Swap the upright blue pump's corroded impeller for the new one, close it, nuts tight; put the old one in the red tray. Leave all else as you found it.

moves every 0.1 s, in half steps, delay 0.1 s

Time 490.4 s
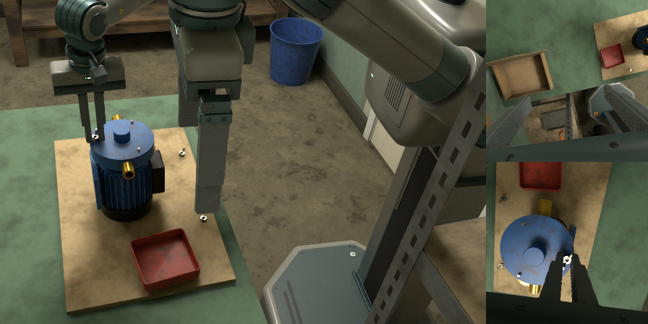C541 R443680467500600500409500459013e495609536 L499598364500600500480500598128e533569432

R504490504500406500500
R504492504500448500500
R502496504
hold
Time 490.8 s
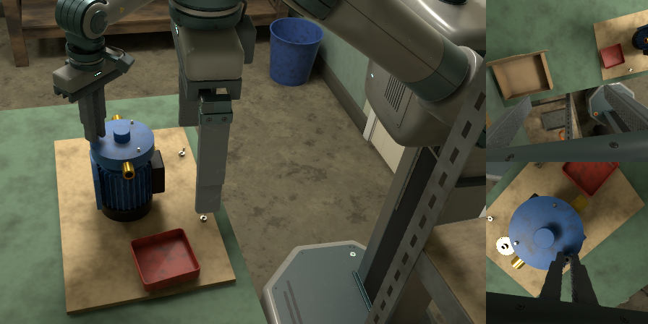C541 R443679467500600500444500417013e495610536 L499598364500600500480500598128e533569432

hold
R502498502
R502482502500500500500
R502456502
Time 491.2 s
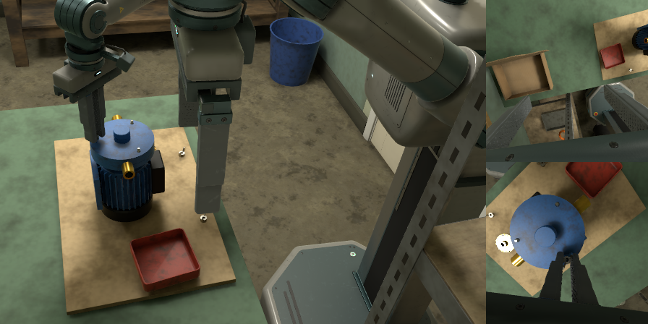C541 R443679467500600500448500415013e495610536 L499598364500600500480500598128e533569432

R518438498500506500500
R547440489500518500500
R586458476500530500500e506458517
R619476464500536500500
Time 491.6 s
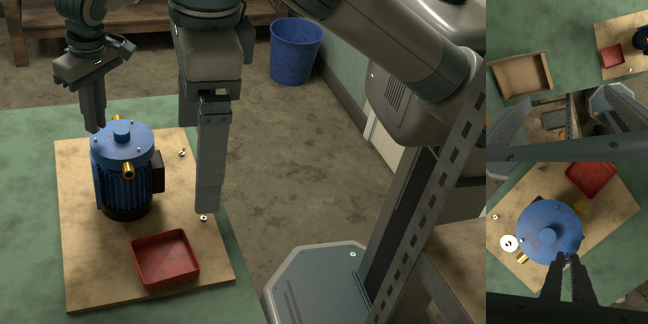C541 R445671466500600500445500416013e496606536 L499598364500600500480500598128e533569432

R644490457500538500500
R660496453500540498500
R663508451500540498500
R663522451500540498500
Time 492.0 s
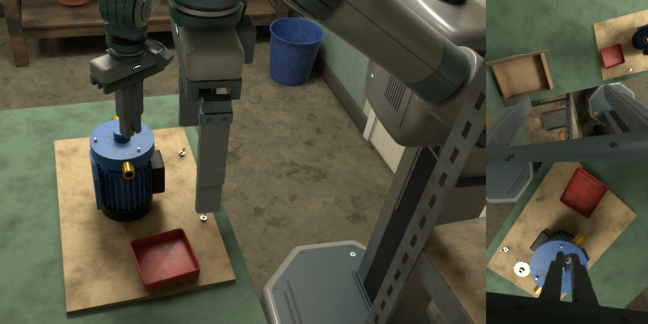C541 R462669461499600500431499427013e497599540 L499598364500600500480500598128e533569432

R654548454500540498500
R638578458500540498500
R615610467498540498500e499538460
R592634473498538498500e497554458
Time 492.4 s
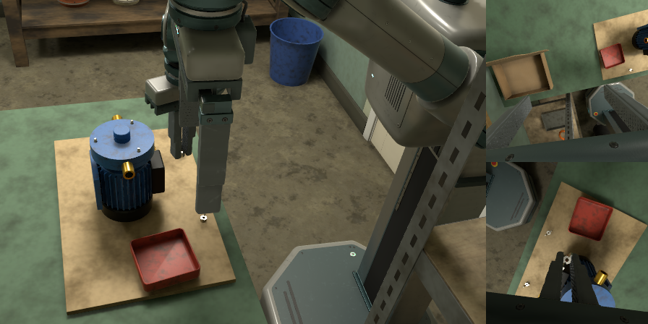C541 R491675452499600501415499447013e498597536 L499598364500600500480500598128e533569432

R568650482498538498500e495568458
R549660488498538498500
R532660494498538498500
R520654498498536500500
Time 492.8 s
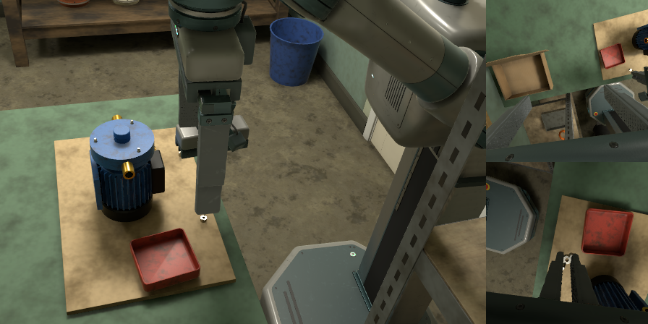C541 R503698448500600501406500467013e498606529 L499598364500600500480500598128e533569432

R510636499498528500500
R504612502
R502584502
R500558502
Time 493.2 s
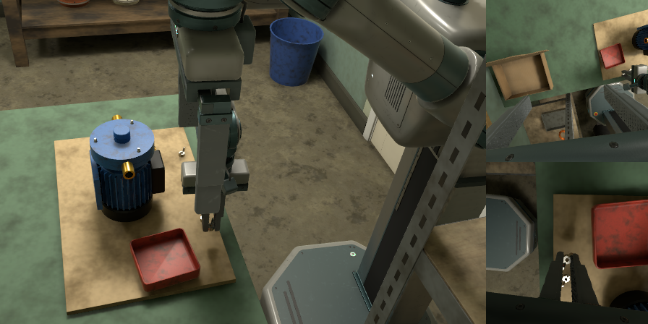C541 R505722447500600500401500483013e497621525 L499598364500600500480500598128e533569432

R502534502
R502516502
R502504502500500500527
hold
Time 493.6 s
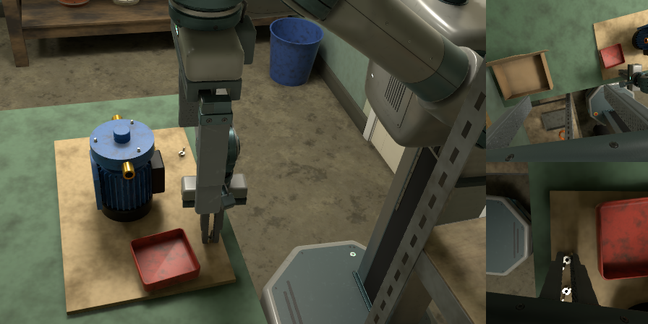C541 R505730447500600500401500484013e497626524 L499598364500600500480500598128e533569432

hold
hold
R500498504
hold
hold
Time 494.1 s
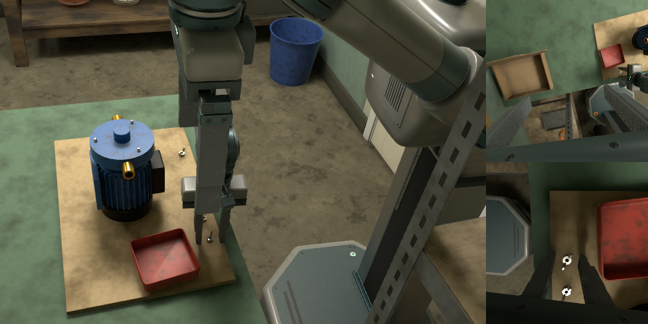C541 R505730447500600500401500484040e497626524 L499598364500600500480500598128e533569432

hold
hold
R500498500
hold
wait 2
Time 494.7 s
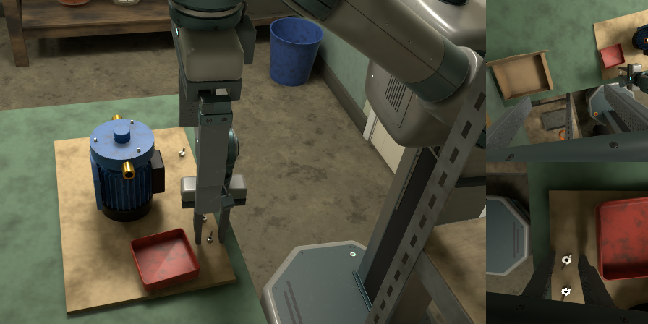C541 R505730447500600500401500484040e497626524 L499598364500600500480500598128e533569432

R502480502
R502460502
R500432502
R500412504500502502516
R500386504e502426514
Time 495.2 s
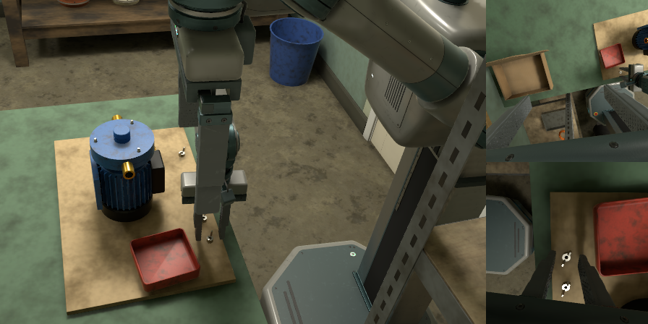C541 R505725447500600500401500484040e497623525 L499598364500600500480500598128e533569432

R497366506500504500500e504414518
R491350507500506500500
R483346512500508500500
R472346517500508500500
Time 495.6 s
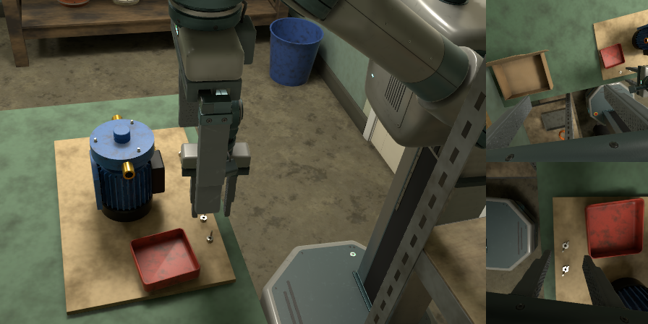C541 R504706448500600500401500486056e497609528 L499598364500600500480500598128e533569432

R460350523500508498500
R439362533
R420378543500506500500
R398408556500508500500
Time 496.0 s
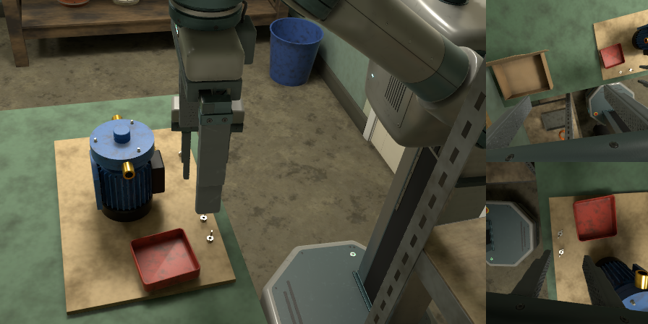C541 R498681450500600500400500490056e499597534 L499598364500600500480500598128e533569432

R381438564500508500500
R367466570502508500500
R365486570502508500500
R373496567
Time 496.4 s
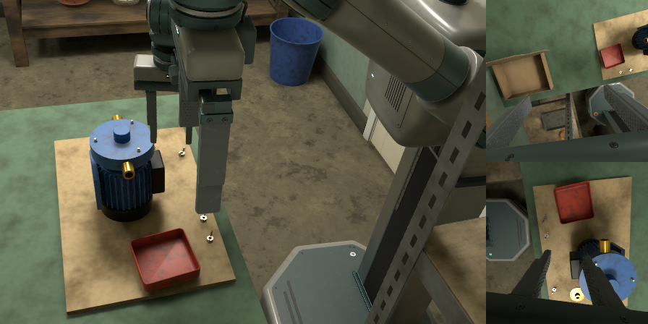C541 R483669458500600499400500494056e498594543 L499598364500600500480500598128e533569432

R388502561500506502500
R415514548500506502500e493522509
R441522533
R468520520
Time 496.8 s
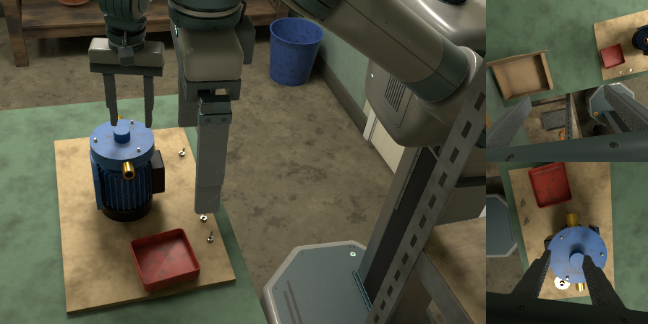C541 R460669469501600500400501498056e496597547 L499598364500600500480500598128e533569432

hold
hold
hold
hold
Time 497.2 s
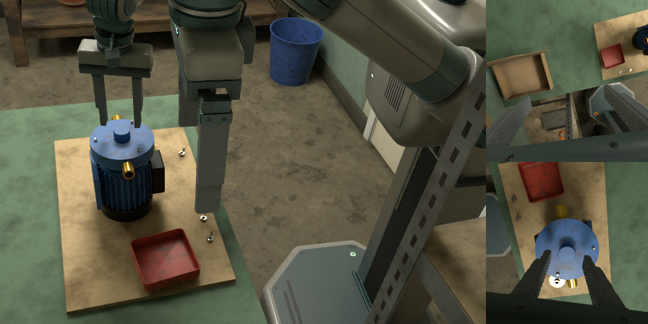C541 R456672471500600500400500499056e495599547 L499598364500600500480500598128e533569432

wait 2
R504516500
R504534498
R504548498
R502546500
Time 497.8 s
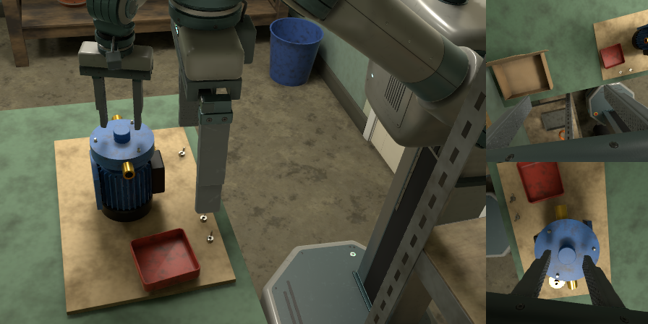C541 R456673471500600500400500499056e495600547 L499598364500600500480500598128e533569432

R502532502
hold
hold
hold
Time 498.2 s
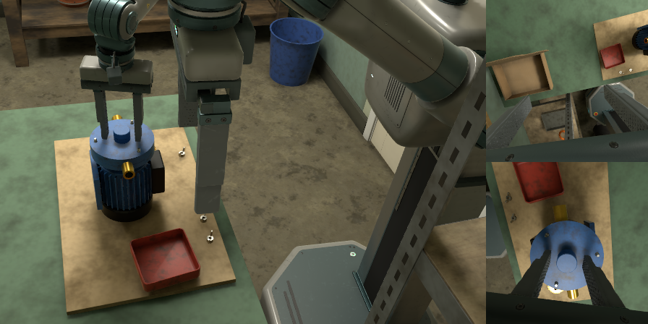C541 R456681471500600500400500499056e494603547 L499598364500600500480500598128e533569432

R502498502
R502498502500500500460
R502498502500500500460
R502498502500500500460
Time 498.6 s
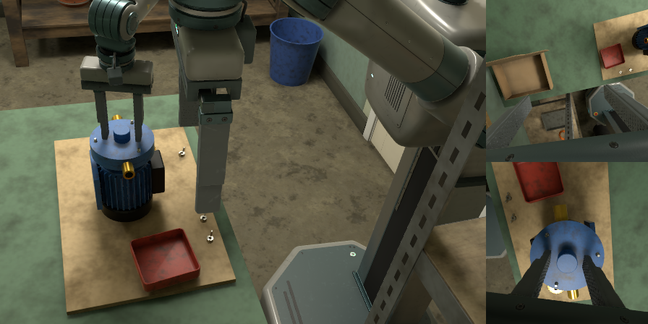C541 R456681471500600500400500499056e494603547 L499598364500600500480500598128e533569432

R502498502500500500467
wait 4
R502484502
R502468502
R502450502
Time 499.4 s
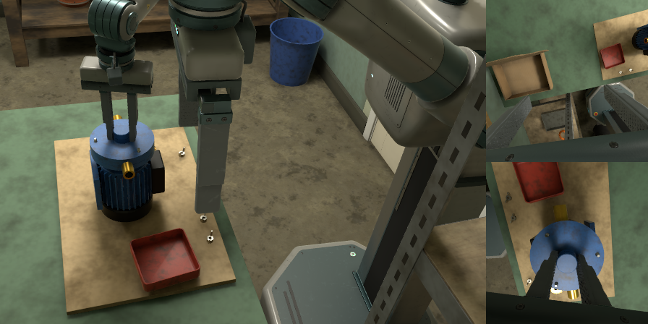C541 R456681471500600500400500499034e494604547 L499598364500600500480500598128e533569432

R500436504
R485434524
R461442549
R431460580
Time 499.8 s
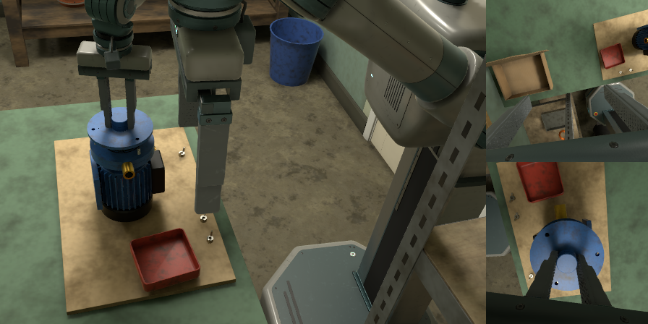C541 R455672472500600501400500499034e495600547 L499598364500600500480500598128e533569432

R407480603
R393496619
R391508623
R402540614
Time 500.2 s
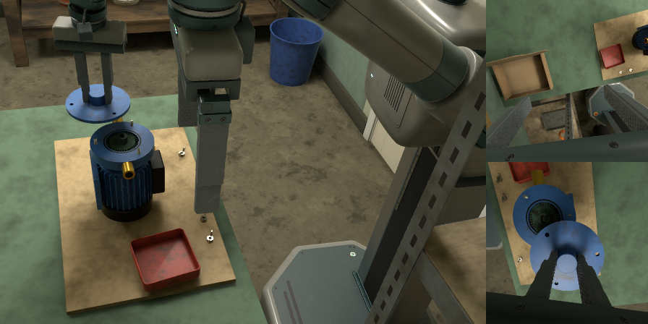C541 R439669488501600500400501499034e494601553 L498598364500600500480500598128e533569432

R418574596
R447618565500500502500
R470644538
R490660515e489596491
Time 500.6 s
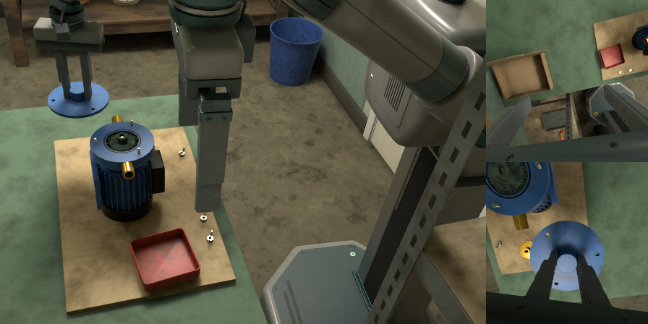C541 R426683503501600500400501499034e492609557 L499598365500600500480500598128e533569432

R498662504e494592481
R504656500
R506644499
R506622499
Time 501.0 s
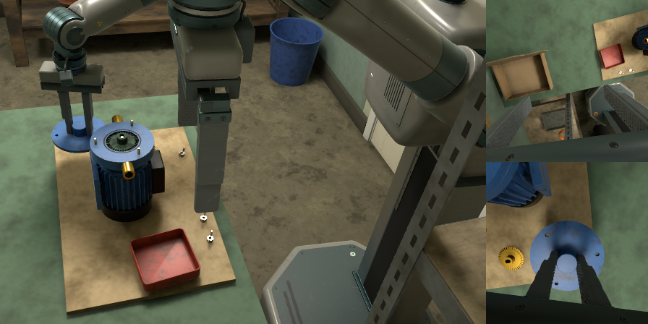C541 R425710504500600500400500499034e490624557 L498598365500600500480500598128e533568433

R506598499
R506568497
R506542499
R504518500
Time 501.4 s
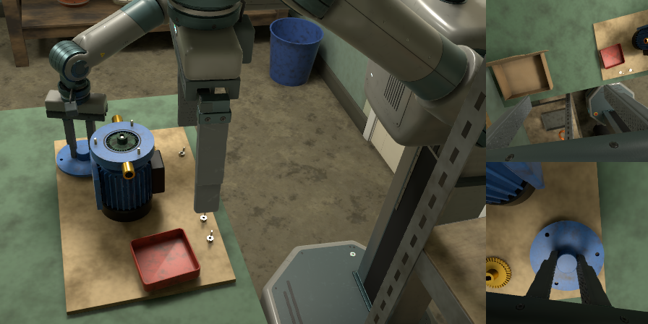C541 R425727504500600500400500499034e491635554 L498598365500600500480500598128e533568433

R504508502500500500523
hold
hold
hold
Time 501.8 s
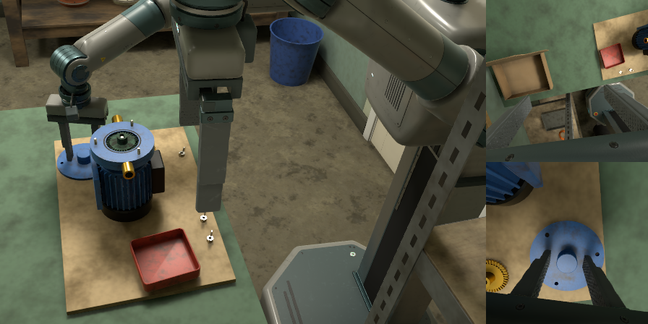C541 R425728504500600500400500499057e491637553 L499598365500600500480500598128e533568433

hold
hold
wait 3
R504496502
R506496501
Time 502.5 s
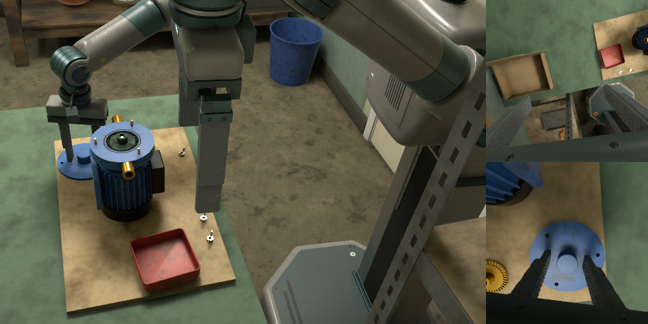C541 R425729503500600500400500499057e491637553 L499598365500600500480500598128e533569433

hold
hold
hold
hold
R502480502
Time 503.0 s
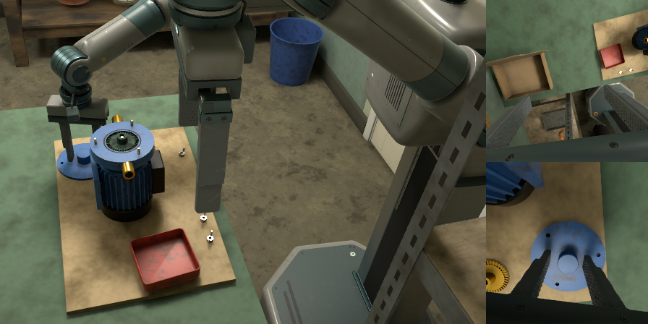C541 R425728503500600500400500499057e491637553 L499598365500600500480500598128e533569433

R502460502
R504430502
R506408501500500500481
R506380497
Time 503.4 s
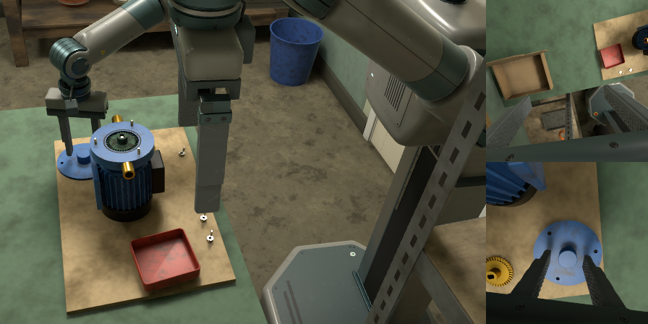C541 R425722504500600500400500499056e491634555 L499598365500600500480500598128e533569433

R507358495
R511344491
R518338486
R529340474
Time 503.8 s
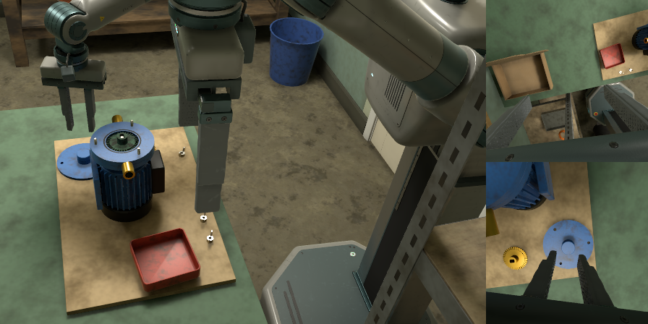C541 R426703503500600500400500499038e490622558 L499598365500600500480500598128e533569433

R542346461500498500500
R562364441e515420474
R577388421e516430464
R595426402e515446456
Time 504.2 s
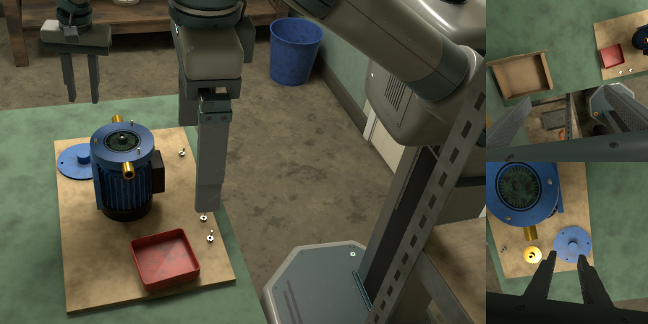C541 R433676495500600500400500498038e492607558 L499598365500600500480500598128e533569433

R604460393
R604488393
R592506405
R570524429
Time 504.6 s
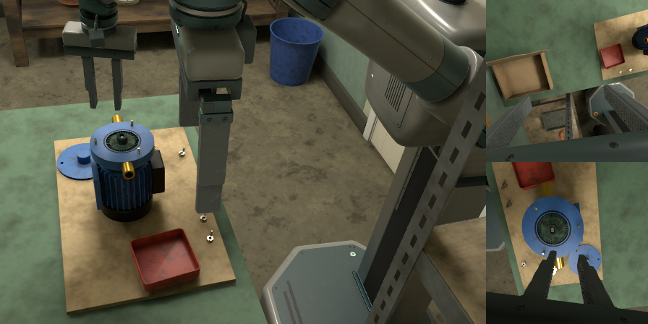C541 R449669478499600500400499498038e495599552 L499598364500600500480500598128e533569432

R547536456
R526530479
R511518493
hold
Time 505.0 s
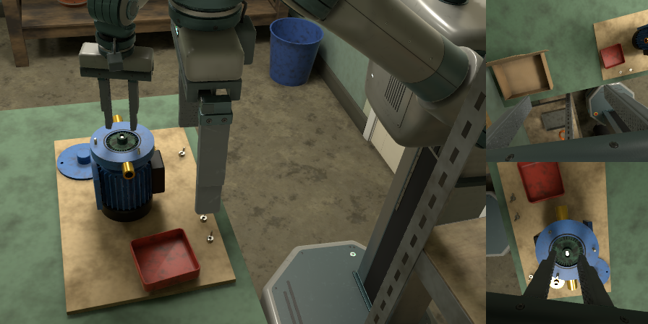C541 R456674471500600500400500498038e495600547 L499598364500600500480500598128e533569432

hold
hold
R500516504
R501534506
R501546506
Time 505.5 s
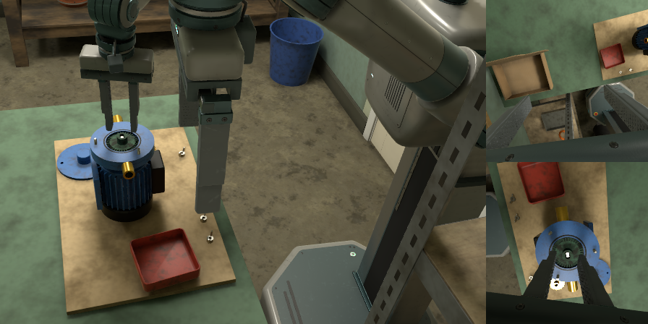C541 R456675470500600500400500498038e495601547 L499598364500600500480500598128e533569432

R500546504
R502532502
hold
hold
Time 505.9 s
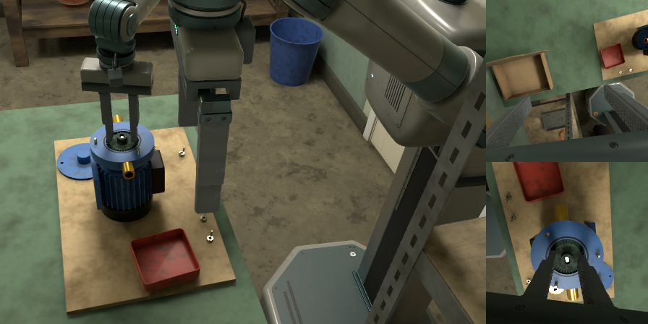C541 R456682471500600500400500498038e494605547 L499598364500600500480500598128e533569432

hold
R502498504500498500462
hold
hold
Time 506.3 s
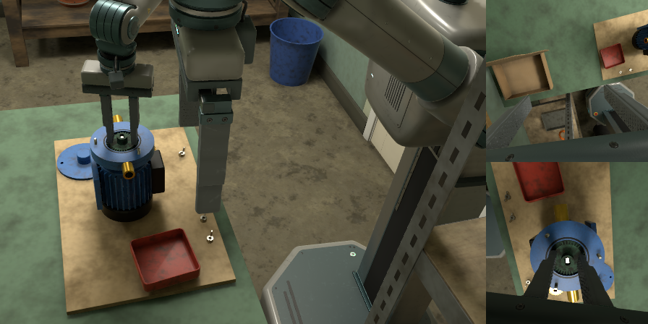C541 R456683471500600500400500498037e494605547 L499598364500600500480500598128e533569432

R502498502
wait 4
R500498502
hold
hold
hold
R502482502
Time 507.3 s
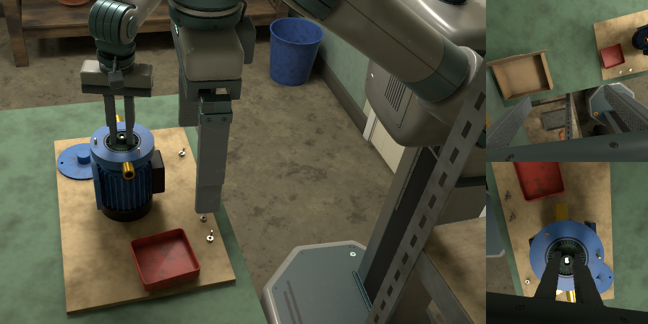C541 R456683471500600500400500497021e494605547 L499598364500600500480500598128e533569432

R502462502
R502440502
R504428500
R516432480
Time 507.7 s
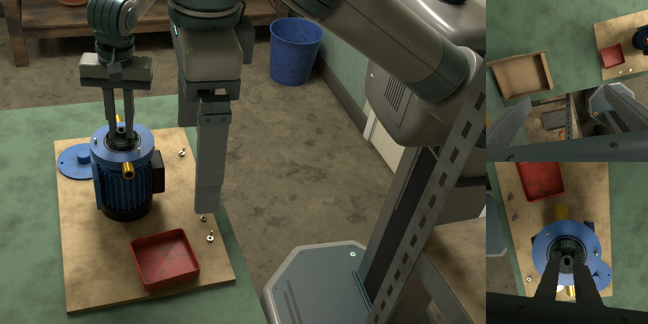C541 R456677471500600500400500497021e494603547 L498598364500600500480500598128e533569432

R533446456
R553466421e520478429
R570484395e524490409
R581496378e528500394
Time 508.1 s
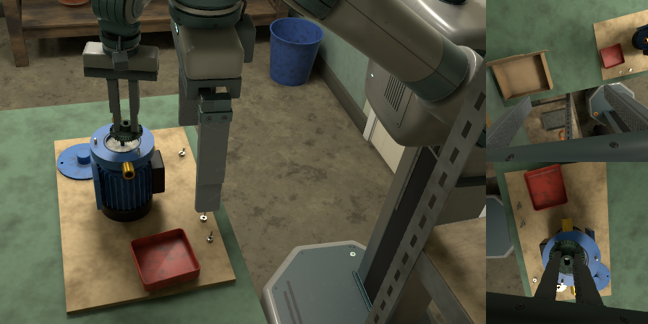C541 R461669463500600500400500497021e496598542 L499598365500600500480500598128e533569432

R584508374e529512388
R581532378e530528392
R574564391e526546398
R560596412e520562415
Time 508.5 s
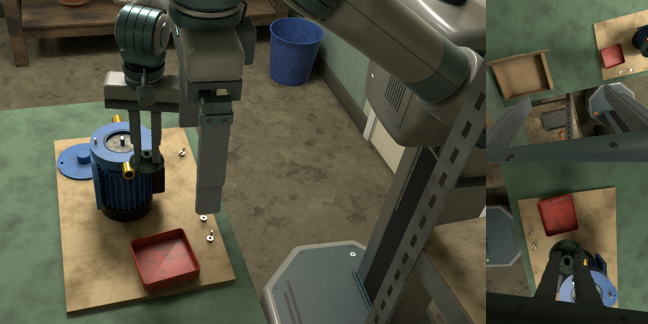C541 R474672443500600501400500497021e501598525 L499598364500600500480500598128e533569432

R547622434
R531636454
R523644471
R514634484
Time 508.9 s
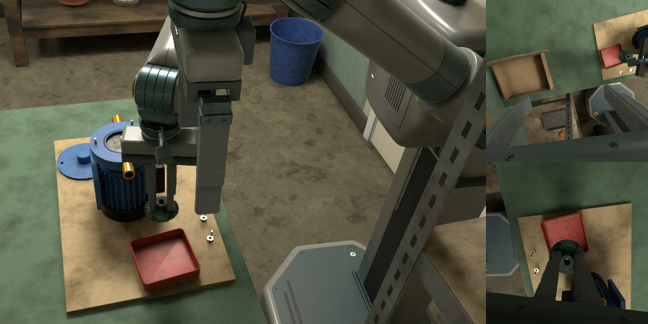C541 R481692431500600501400500497021e504609513 L499598364500600500480500598128e533569432

R509622493
R506598497
R504576500
R502546502
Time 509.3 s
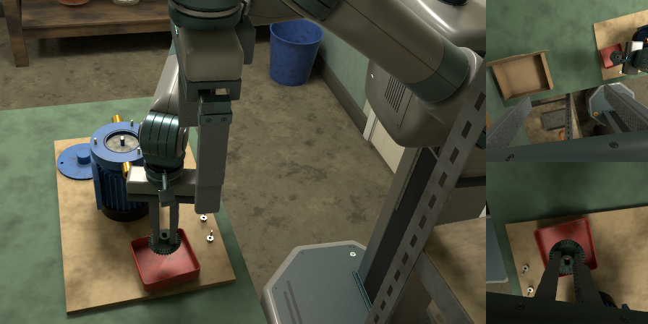C541 R482710429500600500400500497021e504622509 L499598364500600500480500598128e533569433

hold
R502504504
hold
hold
hold
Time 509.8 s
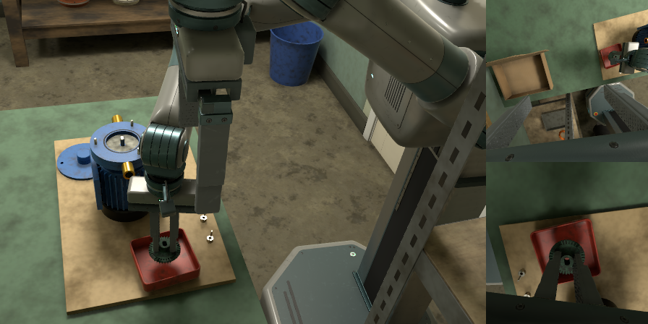C541 R483717429500600500400500497021e504626509 L499598364500600500480500598128e533569432

hold
hold
hold
R502494504
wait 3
R502514504
R502530504
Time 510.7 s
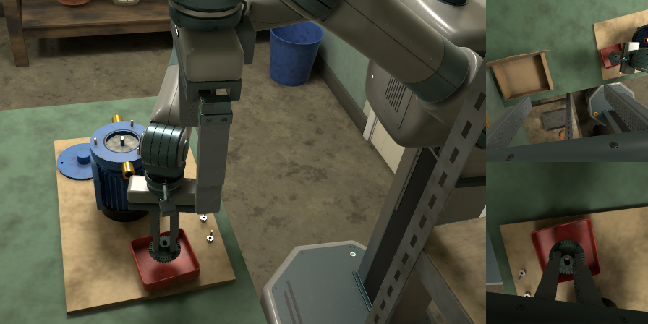C541 R483716429500600500400500497021e504626509 L499598364500600500480500598128e533569432

R502546502
R502548502
R502540502
R502530504
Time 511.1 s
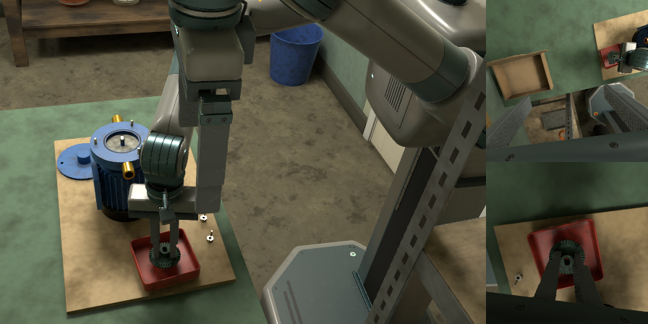C541 R483722430500600500400500497021e505630508 L499598364500600500480500598128e533569432

R504518504
R502508502500500500519
hold
R502500502
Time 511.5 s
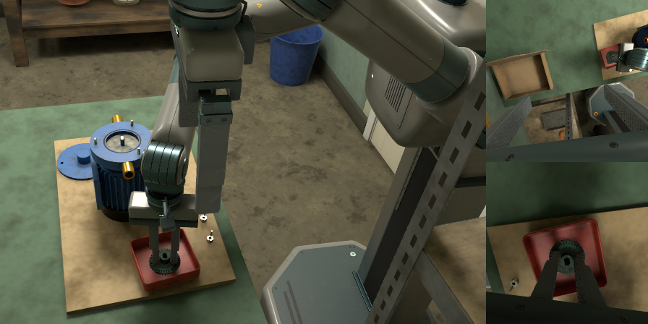C541 R483727430500600500400500497040e505633508 L499598364500600500480500598128e533569432

hold
hold
hold
R502480504
R502460504
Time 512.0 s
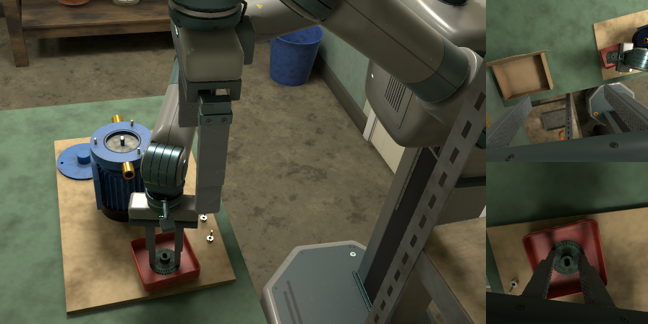C541 R483727429500600500400500497040e505633507 L499598364500600500480500598128e533569432

R502430504
R502404504
R499376510500496500500
R498354516498490500500
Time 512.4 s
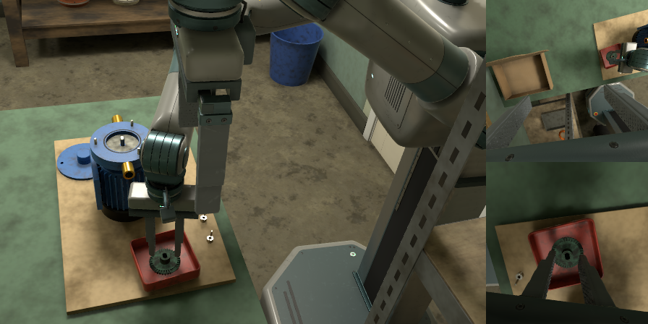C541 R483721430500600500400500497040e504627509 L499598364500600500480500598128e533569432

R494344533500484500500
R492342549500480500500e488404552
R484352572500480500500e484408570
R479364593500480500500e482412589
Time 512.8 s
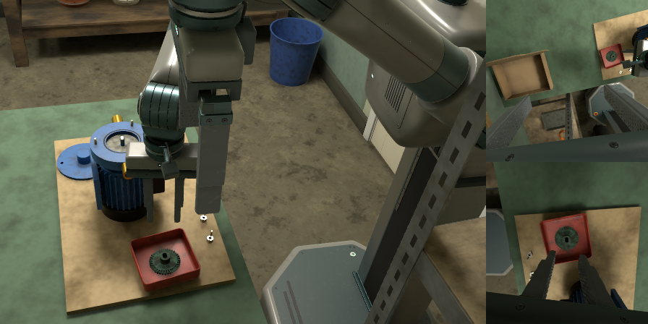C541 R482698432500600500400500492040e502612515 L499598364500600500480500598128e533569432

R473386616500478498500
R469406634502478498500
R465432649502478498500
R462454657502478500500
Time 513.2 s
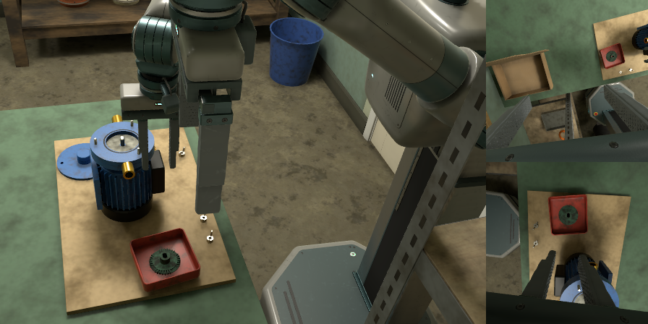C541 R478677447499600500402499480040e498598533 L499598364500600500480500598128e533569432

R461476664500478500500
R461492666500478500500
R461510664500480498500e494514642
R462528661502480498500e499522633
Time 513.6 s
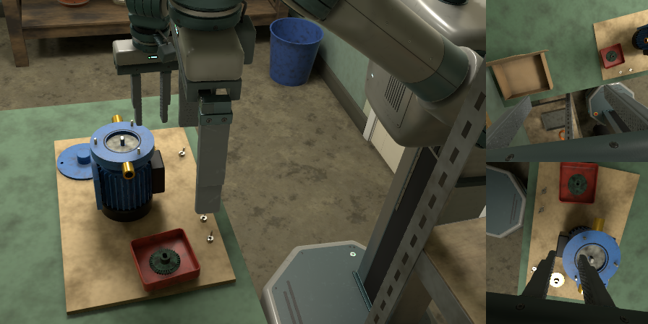C541 R470669475499600499406499466040e495595558 L499598364500600500480500598128e533569432

R463552653502480500500
R466572643502478500500
R470598624502478500500
R474618608502478500500
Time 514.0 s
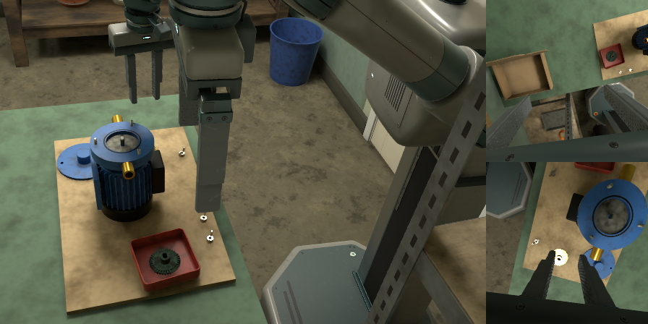C541 R463676500500600499411499455040e495600580 L499598365500600500480500598128e533569432

R481638583502478500500
R487648560500480500500e496582533
R494644537500484500500
R497632523500490502500
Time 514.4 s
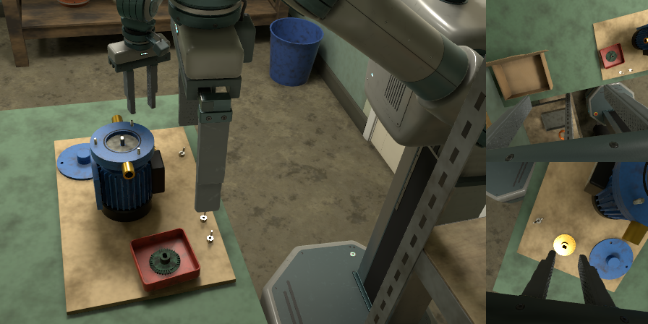C541 R459697516500600500417500444040e495612591 L499598365500600500480500598128e533569432

R501608510500494502500
R500584504
R502552502
hold
